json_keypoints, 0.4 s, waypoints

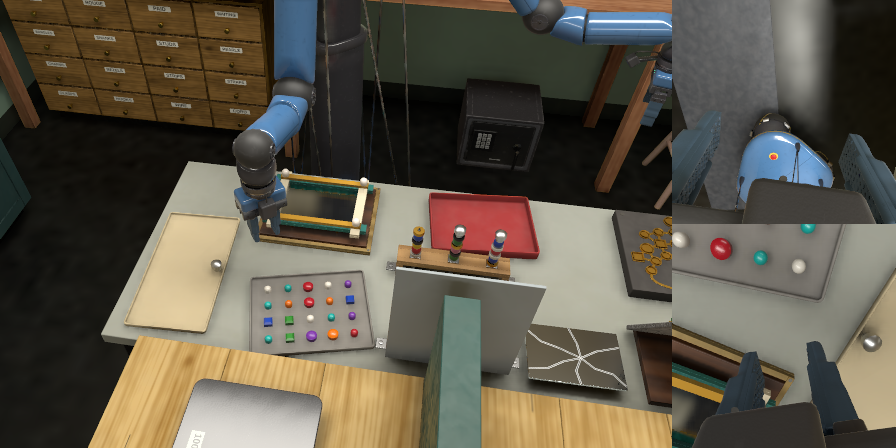R 384 -494 141, 1 0 -100, -7 -100 0, 36. L 547 528 170, 0 0 -100, 57 -82 0, 94. Base. Camera 1187 -816 1078, -58 36 -73, 53 85 0
{"right": {"points": [382.6, -494.3, 260.8, 386.1, -466.3, 140.9, 382.2, -521.8, 140.7]}, "left": {"points": [546.5, 527.7, 289.6, 579.4, 481.0, 169.7, 513.9, 574.3, 169.6]}, "base": [0.0, 0.0, 0.000]}

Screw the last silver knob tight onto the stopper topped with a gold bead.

{"right": {"points": [318.7, -595.4, 174.5, 309.1, -570.0, 54.3, 328.9, -622.0, 54.6]}, "left": {"points": [546.3, 527.7, 289.6, 579.3, 481.1, 169.7, 513.8, 574.5, 169.6]}, "base": [0.0, 0.2, 0.000]}
